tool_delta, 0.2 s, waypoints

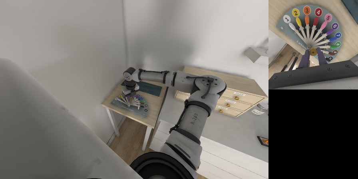R -24 525 441, 0 100 0, 85 0 52, 26. Camera 1417, 0 70 72, 100 0 0

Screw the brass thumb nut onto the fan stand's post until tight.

R500486504501501496474
